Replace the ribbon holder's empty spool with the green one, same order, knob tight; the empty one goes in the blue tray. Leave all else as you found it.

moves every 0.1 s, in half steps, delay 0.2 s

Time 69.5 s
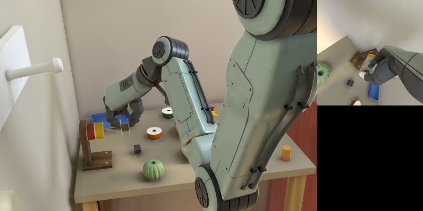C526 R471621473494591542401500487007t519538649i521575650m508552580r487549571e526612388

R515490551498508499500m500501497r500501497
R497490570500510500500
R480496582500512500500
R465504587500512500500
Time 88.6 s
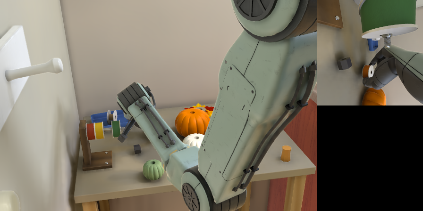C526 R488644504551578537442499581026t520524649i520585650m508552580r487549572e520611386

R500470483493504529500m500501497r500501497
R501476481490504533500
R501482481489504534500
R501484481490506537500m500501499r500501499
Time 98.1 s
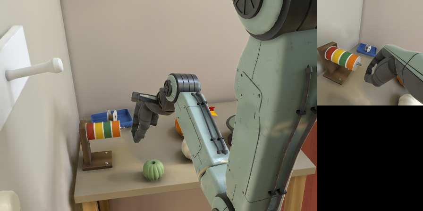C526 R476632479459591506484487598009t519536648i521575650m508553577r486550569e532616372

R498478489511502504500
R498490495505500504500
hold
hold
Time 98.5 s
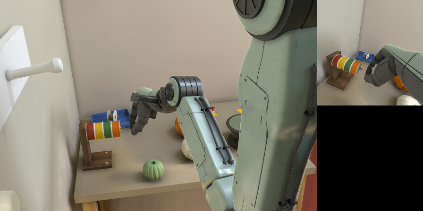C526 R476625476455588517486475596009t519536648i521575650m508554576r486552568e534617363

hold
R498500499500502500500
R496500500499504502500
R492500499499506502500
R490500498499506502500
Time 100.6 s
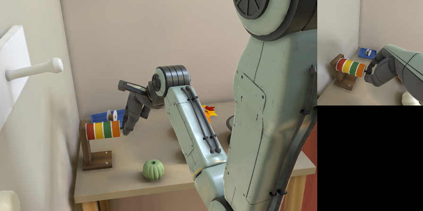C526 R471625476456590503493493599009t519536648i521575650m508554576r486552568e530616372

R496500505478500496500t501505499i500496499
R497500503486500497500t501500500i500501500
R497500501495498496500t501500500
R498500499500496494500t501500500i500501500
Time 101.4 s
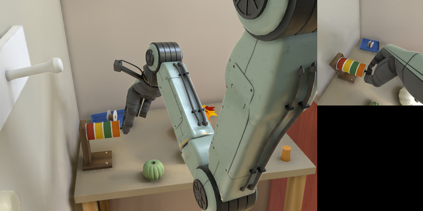C526 R470625476463591480491517598013t519534649i521577650m508554576r486552568e524612388

R500500500501494487500i499502500m500499506r500498505
R499500497501496492500t500501500m500498509r500499506
R500498489m500498509r500499506
R503498482m499500506r500499506
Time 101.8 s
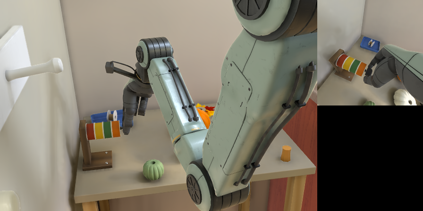C526 R470625476475595480488517598017t519531649i521580650m508553577r486551569e522610390

R503508480m499501504r500498505
R504520482i500497499m500500503r500498504
R504524484i501494499m500500502
R502524484i501492499
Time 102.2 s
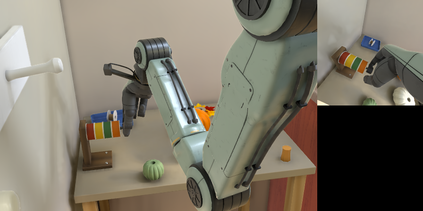C526 R471626473477595480487517598018t519532649i520586651m508552587r487549577e522611388

R502524484i501492499
R502524490i500491498
R496522528
R491514563i500491498
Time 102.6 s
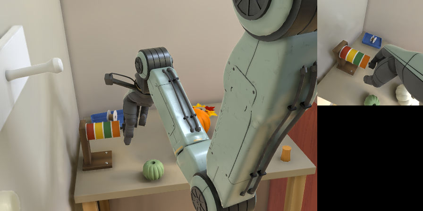C526 R471631471477595480487517598018t519532649i520585651m508552589r487548579e524613384

R494492551i500500501
R499472519i499503501r500500501
R501458503i499504501
R500456500t501506499
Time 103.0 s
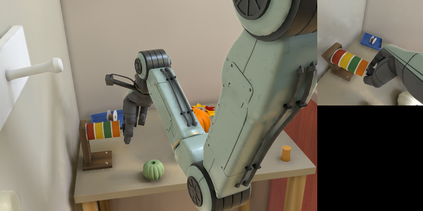C526 R470634479477595479487518597017t519528649i521576649m508552589r487548579e522611389

R498460510t501507499
R499464515t501508499i500501500
R504470484t501511498
R508482452t501513498
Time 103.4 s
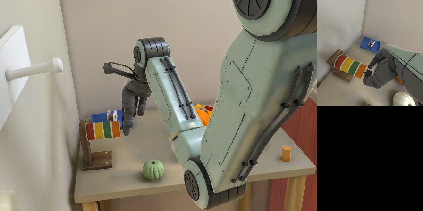C526 R470625479477595480487517598022t519525650i520580650m508552589r487548580e521609392

R504508461t500505499
R502528488t499498500
R502542490t499496501
R503546482i500492499
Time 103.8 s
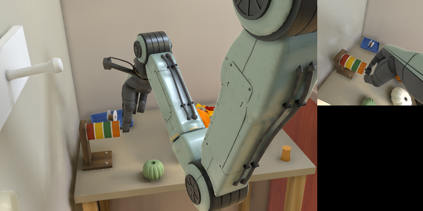C526 R471622474476595481487516598013t520536648i520585650m508552589r487548580e521611390

R503538475i501491499
R502534484i500492499m500500501
R496528526i501491499
R491518563i500491499
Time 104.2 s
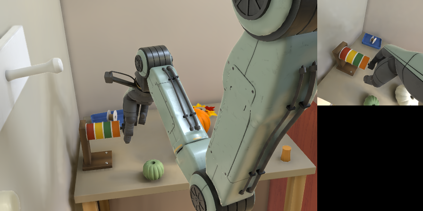C526 R471630471477595480487517598018t519532649i520585651m508552589r487548580e524613384

R494494551i500499500
R498472516i499503500
R501458503
R501456503t501506499i500503500
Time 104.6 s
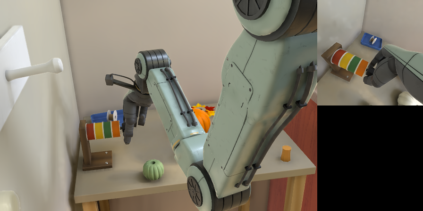C526 R470634479477595479487518597018t519527649i521577650m508552590r486548580e522611389

R498460510t501507498
R499462515t501509498
R504470484t501512498
R508484452t500512498
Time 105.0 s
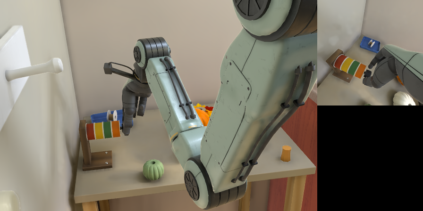C526 R470625479477595480487517598023t519524650i521580650m508552590r487548580e521609392

R505508459t500504499
R501528487t500498501
R501544492t500496501i500495500
R504546482i500492499
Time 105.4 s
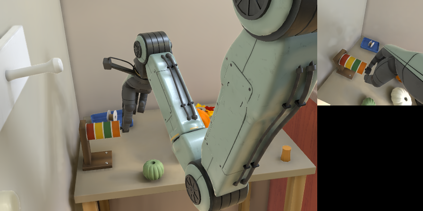C526 R471622474476595481487516598014t520536648i520585650m508552590r486548580e521611389

R505538476i500491499
R502532484i500492499
R496528526i500491499
R491518563i501491499
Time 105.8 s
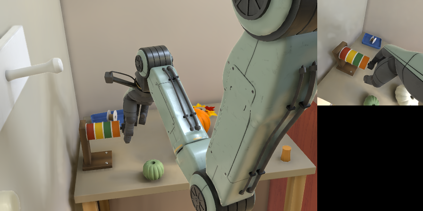C526 R471630471477595480487517598017t520532648i520585651m508552590r486548580e524613384

R494496551i500499499
R498476516i500503500
R499464502i499504501
R500464500t500506500
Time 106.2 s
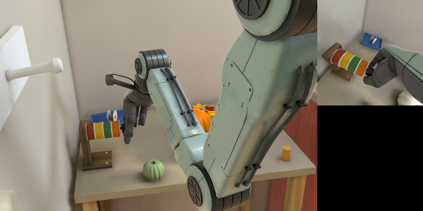C526 R470634479477595479487518597017t519528649i521576650m508552590r486548580e522611389

R500466504t500507499
R500466506t500508499
R501474496t501510498
R503486486t501512498
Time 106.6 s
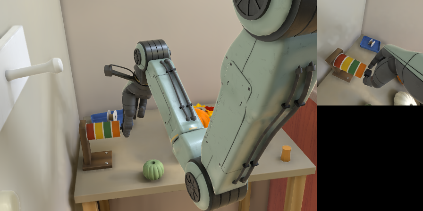C526 R470627478477595480487517598021t519526650i520580651m508552590r486548580e521610391

R502496488t500510498
hold
hold
Rt500502500
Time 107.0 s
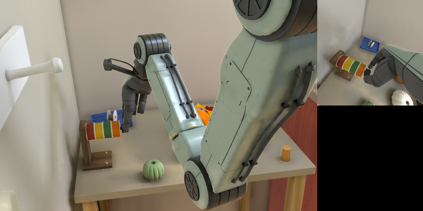C526 R470623477477595480487517598013t520534648i520580651m508552590r486548580e521610391

Rt500501500
Ri500501500
R500502500504500501500t500498500i500502500
R501502498507500503500t499497500
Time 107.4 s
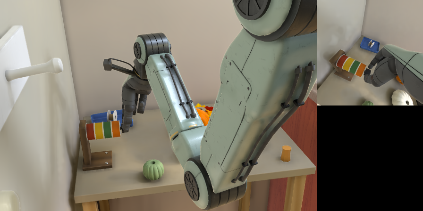C526 R470623477477595480487517598012t520535648i520580651m508552590r486548580e521610392

R500502496516500504500t499496500
R500504494521500506500t499496500
R501504492527498508500
R501504492533498510500t500499500
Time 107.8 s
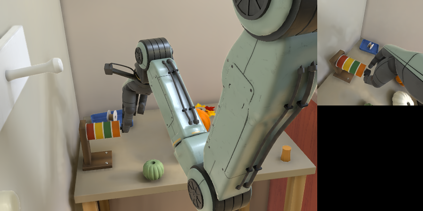C526 R470624476474596490487506599017t519531648i520582651m508552590r486548580e523612385

R501504492534500511500
R501506492533500510500
R501506492533500508500
R501506492533500508500
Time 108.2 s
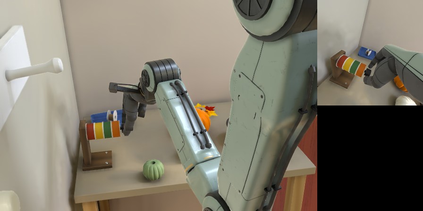C526 R470624476468594511486484598018t519530648i520582651m508552590r486548580e528616373

R500506494531500509500
R500506494524500509500t500501500i500496499
R500506496517500506500t500504500i500493499
R499504497511500504500
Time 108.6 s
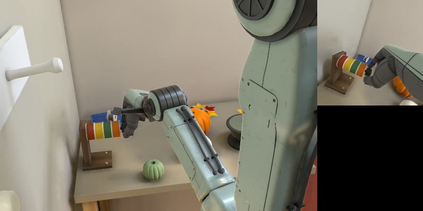C526 R470625475462586534488459590018t519530648i520581650m508552590r486548580e536618357

Rt500504500
R501500498502500501500t500503500i500501500
Rt500499500i500499500
R500500500t501512497i502486496m500500498r500500498
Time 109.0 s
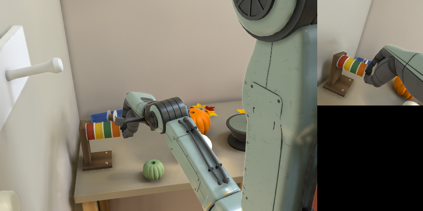C526 R470626475460583538489454588012t519533648i521577650m508552590r486548580e537618354

Rt503525492i505473490m500499496r500500496
Rt504535486i507464484
Ri506466485m500500496r500500496
Ri506466485m500500496r500500497
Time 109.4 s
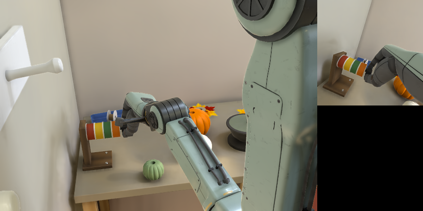C526 R470626475460583538489454588008t520536648i522575649m508552587r487548577e537618354

Rt503533487m500500496r500500497
R500498500496498499500m500500496r500501497
R499498502492498499500m500500496r500501497
R500498504484500498500
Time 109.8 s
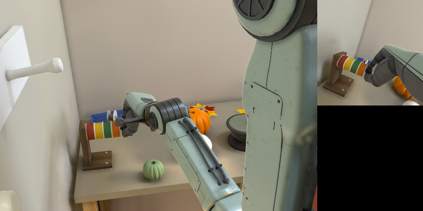C526 R470626475460584538489454588007t520537648i521575649m508552582r487548573e537618354

R500498504478500496500m500500497r500501497
R500498506472500496500
R500498506468500494500m500501498r500501498
R499498508466500494500m500501498r500501498
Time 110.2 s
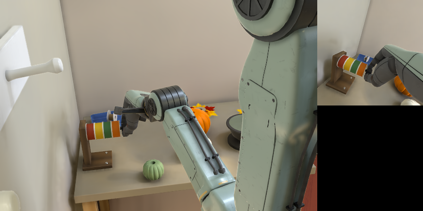C526 R470626475462589526488467594007t520537648i521575649m508552578r486550570e535618359

R499498508465500495500
R500498506470498495500m500502499r500501499
R500498506474498495500
R500498504482500497500
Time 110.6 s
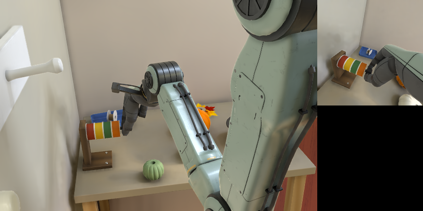C526 R470626476465594503487492599008t520537648i521575649m508553576r486551567e529616373

R501498503488500498500
hold
hold
hold
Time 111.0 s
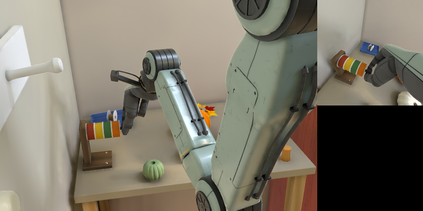C526 R470626476467594491487505599009t520537648i521575649m508554576r486551567e526614381

R500500500497500501500
R501500503494500500500
R501500503488500498500
R500500504482500497500
R500500504479500499500
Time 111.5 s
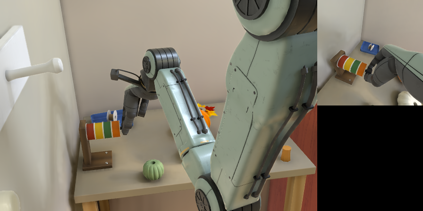C526 R470626476467594489487507599009t521537648i521575649m508554576r486551567e525613383

R500500504480498497500
R500500504486498497500
R501500503492500499500
R500498500496500500500t502534486
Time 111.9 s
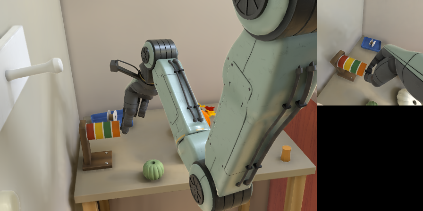C526 R470626476469592476487521597009t520537648i521575649m508554576r486551567e523610391

hold
hold
R502498501t500518495i503482494
Rt501500500i500499500
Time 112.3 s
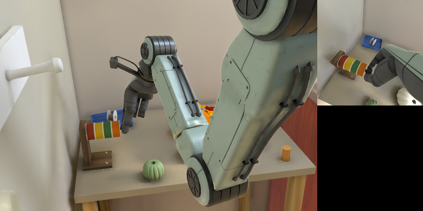C526 R470626476469591472487525596009t520537648i521575650m508554576r486551567e522609393

Rt500499500i500501500
hold
Rt500500499i500500499
Ri500501500
Rt500496500i499504500m500500501r500500501
Rt499495500i499506500m500499506r500498506
R500498500t499495501m500500507r500497508
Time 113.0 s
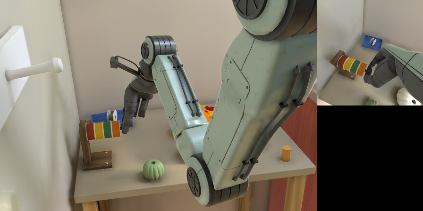C526 R470625476469591472487525596014t521533648i521579650m508555576r486551567e522609393

Rt499498500i500502500m500500507r500497508
Rm500499508r500499506
R500500500504500500500t500501500m500498505r500500504
R501500498508500501500m500499504r500500503
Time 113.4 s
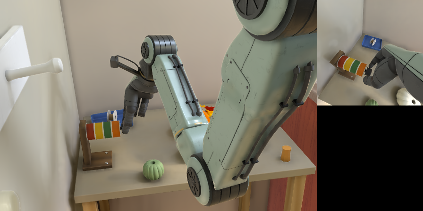C526 R470625476469591472487525596021t520529648i520583650m508554584r487548576e522609393

R500500496516500502500m499500502
R500500496525500503500r500500501
R500500494530500505500
R501500492532500506500m500500501
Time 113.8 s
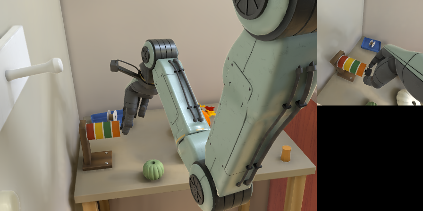C526 R470625476468593481487516598019t520530648i520583650m508552589r487548579e523611390

R501502492535500505500
R501502492537500505500
R501502492537500505500
R501502492535500505500
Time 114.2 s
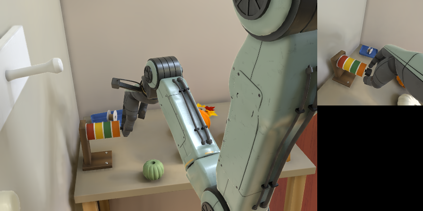C526 R470625476465594504486490599019t520530648i520583650m508552590r486548580e528615376

R500504494534500506500
R500504494534500506500
R502504494532502506500
R500504494528502506500t500501500
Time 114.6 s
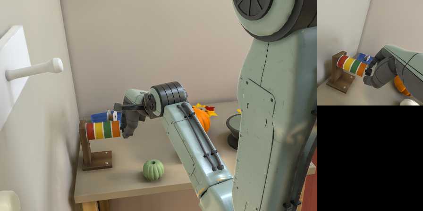C526 R470625475462588529487464592019t520530648i520583650m508552590r486548580e534618361

R500504496520500503500t500504500i500496500
R501502498512500502500
Rt500504500
Rt500503500i500496500
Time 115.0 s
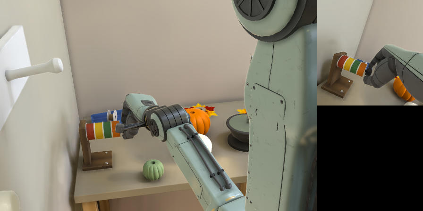C526 R470626475460580544489448584016t520532648i520582650m508552590r486548580e538618351

Rt500503500i500496500
Rt499503500i500496500
Rt500503499i501496499
Rt501513496i502487496m500500497r500501497
Rt502523492i504477492m500499496r500500496
Rt502526491i504475491
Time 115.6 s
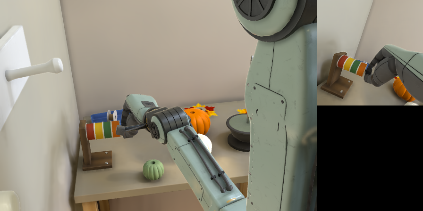C526 R470626475459579545489447584011t520535648i521577650m508552590r486548580e539618351

Rt502527491i504474490m500500496r500500497
R500498500498498499500t503530489i505471488m500500496r500500497
R500498500493498497500t503533487i506468486m500500496r500500497
R499498502486500497500t503534486i506467486m500500496r500501497
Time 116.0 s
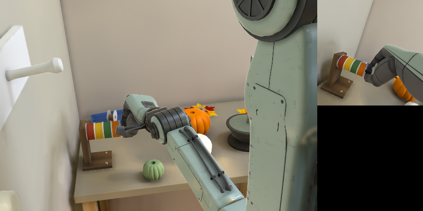C526 R470626475459579545489447584008t520537648i521576649m508552585r486549575e539618351

R499496504480500497500m500500496r500501497
R500496504474500496500m500500496r500501497
R500496506472500496500
R498496506474498496500t503534486m500501498r500501497
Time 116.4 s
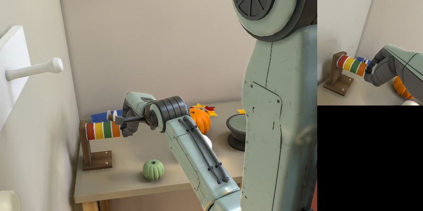C526 R470626475461585535488458590008t521537648i522575649m508552580r486550571e537618355

R499498504478498496500
R499498502484500496500
R499498502488500498500m500501499r500501499
hold
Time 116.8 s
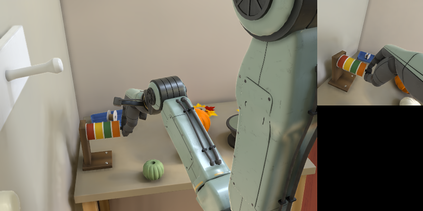C526 R470626475463591519488475596008t521537648i522575649m508553577r486551568e533617364

hold
R500498500496498499500
R500498500492498499500
R499498502488498498500
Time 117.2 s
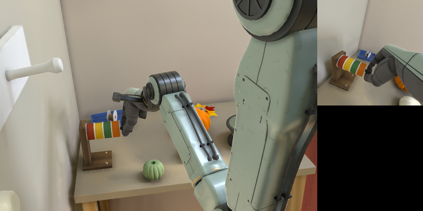C526 R470626476463592516488478597009t520537648i522575649m508554576r486551567e531617367

R499498502482500497500
R499498504478500496500t504536485
R499498504476498495500
R500498504475498497500
